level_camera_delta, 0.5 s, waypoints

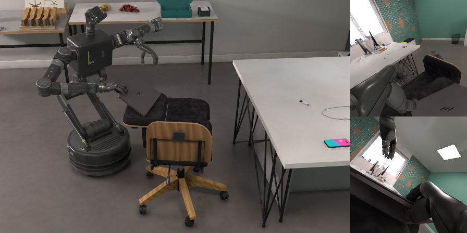R -310 1281 2361, 81 59 -7, 57 -80 -17, 11, tips 15 29 125, 22 55 126, 5 56 124, -12 55 121, -28 54 110. L -168 1144 2498, 5 92 -38, -94 18 30, 56, tips 15 -12 124, 21 -82 125, 4 -82 125, -13 -83 122, -28 -85 109. Base. Camera 2197, 0 53 85, 100 -1 0

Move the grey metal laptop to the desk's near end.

R558446482515500547489t505544478i497477489m500493497r500496498l502497499 L500500501500500500501t500500500i500501500m500500500r500500500l500500500 B500500500
